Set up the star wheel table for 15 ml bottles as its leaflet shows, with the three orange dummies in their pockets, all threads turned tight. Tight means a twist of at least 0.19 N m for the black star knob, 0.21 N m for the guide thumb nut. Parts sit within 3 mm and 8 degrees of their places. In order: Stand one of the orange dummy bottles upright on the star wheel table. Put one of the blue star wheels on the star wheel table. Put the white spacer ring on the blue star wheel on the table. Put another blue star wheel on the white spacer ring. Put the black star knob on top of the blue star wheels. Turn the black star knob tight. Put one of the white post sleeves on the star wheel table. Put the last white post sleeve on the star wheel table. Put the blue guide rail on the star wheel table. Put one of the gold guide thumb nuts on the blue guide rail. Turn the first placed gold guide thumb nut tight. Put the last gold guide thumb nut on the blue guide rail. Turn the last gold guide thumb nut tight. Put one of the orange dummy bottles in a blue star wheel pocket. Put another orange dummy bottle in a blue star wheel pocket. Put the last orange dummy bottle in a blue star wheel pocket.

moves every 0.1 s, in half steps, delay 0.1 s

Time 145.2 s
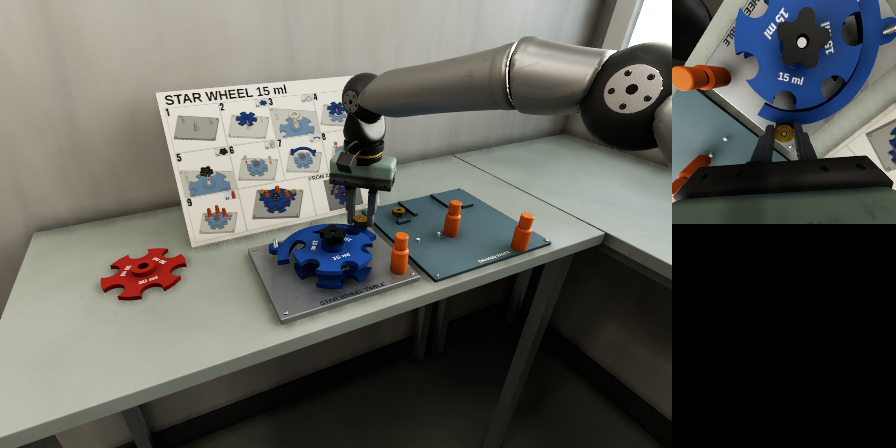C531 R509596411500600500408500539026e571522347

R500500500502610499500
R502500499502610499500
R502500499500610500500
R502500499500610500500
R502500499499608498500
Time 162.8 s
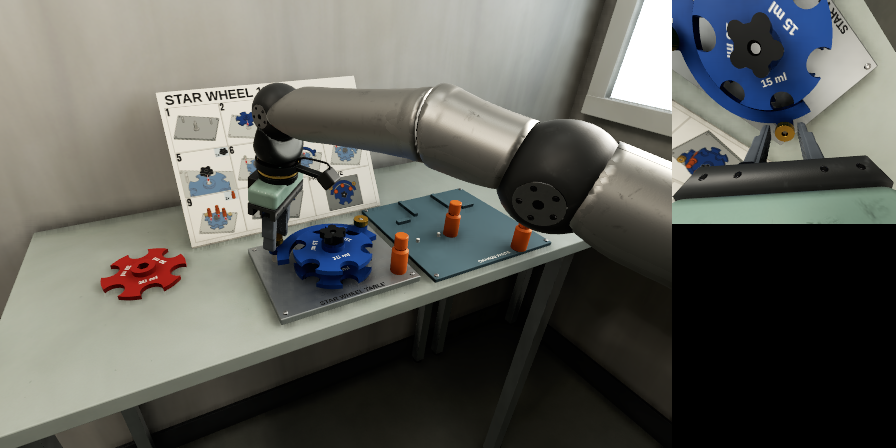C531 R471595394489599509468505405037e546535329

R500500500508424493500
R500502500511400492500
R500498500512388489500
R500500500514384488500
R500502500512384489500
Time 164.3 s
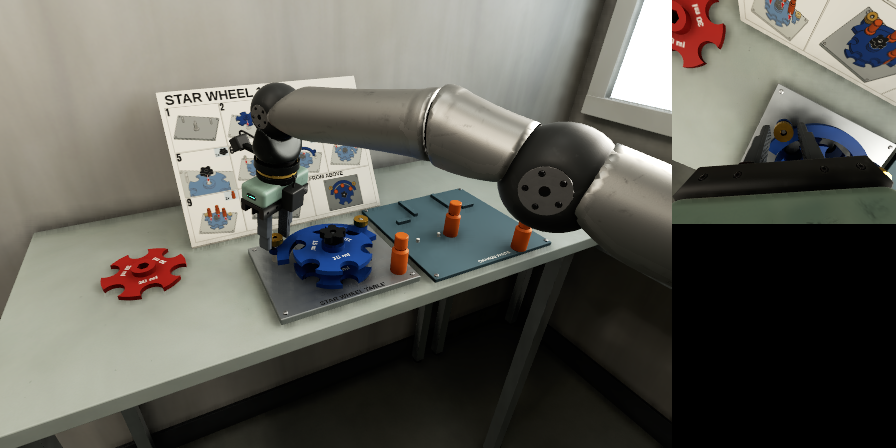C531 R471595394489599509546497589037e548536332

R498500501512386489500
R500502500514386488500
R502500499514386488500
R500498500512384489500
R500500500512384489500
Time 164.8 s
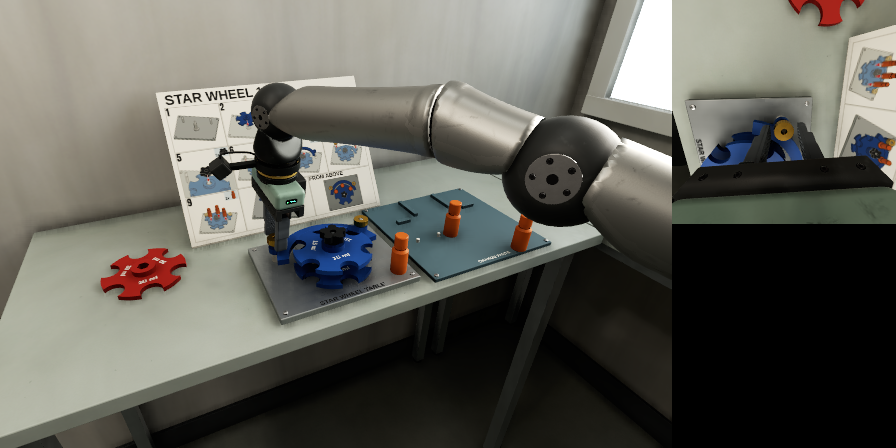C531 R471595394489599509442486581037e549536333

R500502500513386491500
R500498500513390491500
R500500500510412493500
R500500500506440494462
R500502500504470498500
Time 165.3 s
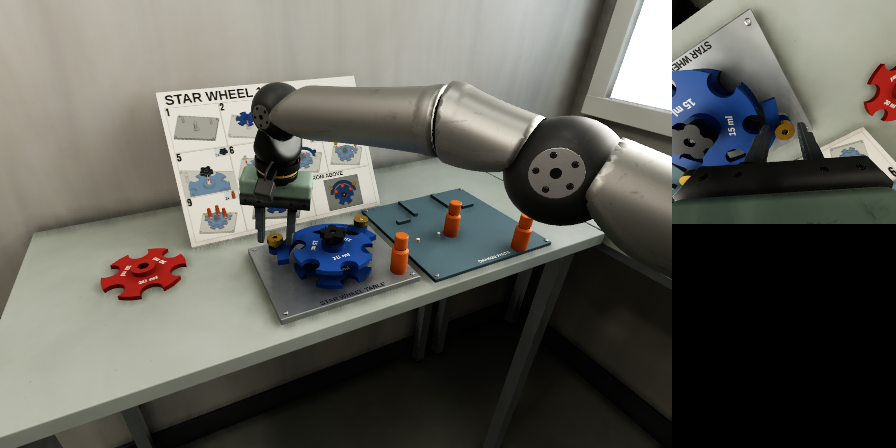C531 R471595394489599509401489493037e550536334

R500502500502490499500
hold
R501502502500504500500
R501502502498524501500
R501502502495548503500
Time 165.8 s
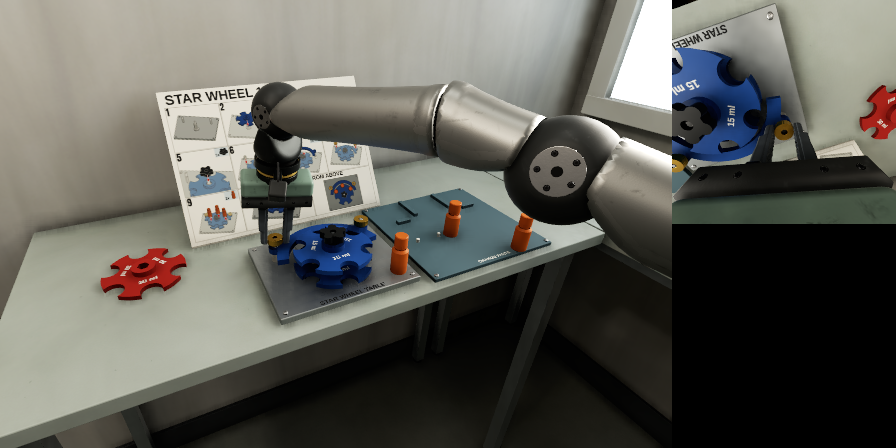C531 R470594394488599509403490479027e550536334

R501502502490578507500
R501502502488602511500
R501502502487614514500
R501502502487616514500
R501502502488616511500
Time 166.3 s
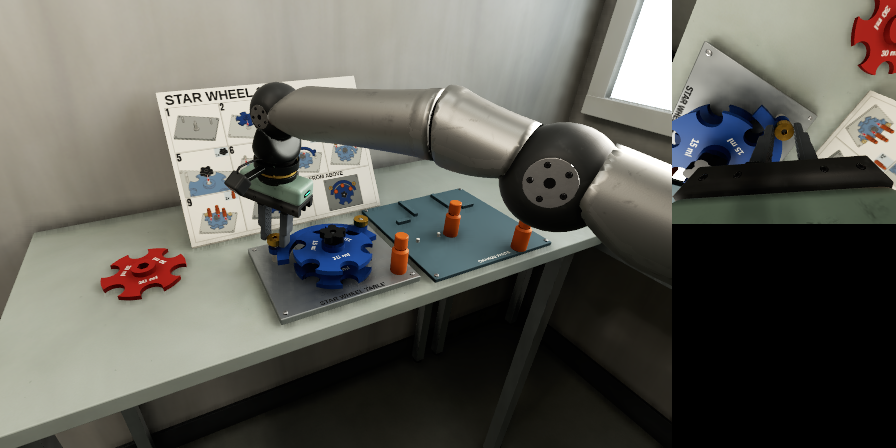C531 R471595394489599509416486553027e549537333

R501502502487618509500
R501502502488618511500
R501500502488616511500
R499500503486616512500
R499500503486618512500
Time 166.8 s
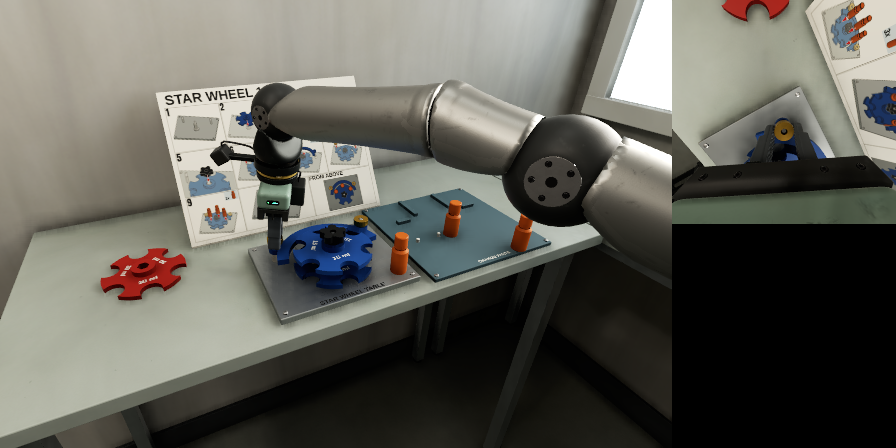C531 R471595394489599509510492599027e548536332

R499500503488618511500
R499500503488616511500
R499498503486616512500
R499498503487616514500
R500498504487618514500
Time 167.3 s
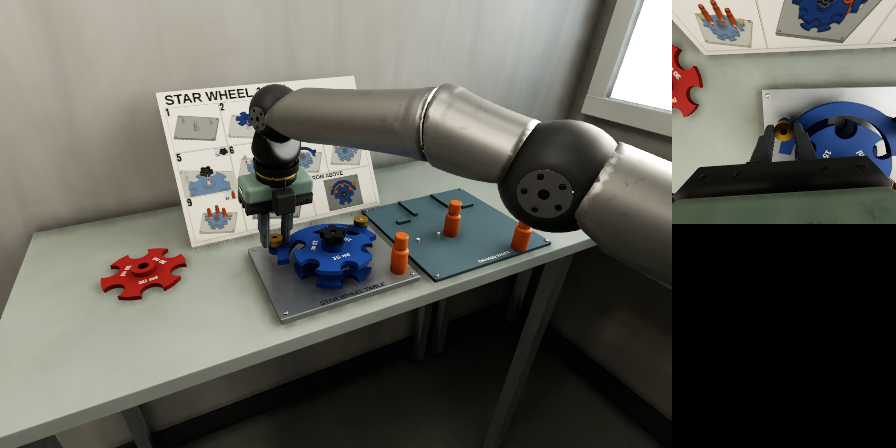C531 R471595394490599510593506537027e547537331

R500498504487618514500
R502498504487616514500
R502498504487616514500
R502498504488618511500
R502498504488618511500
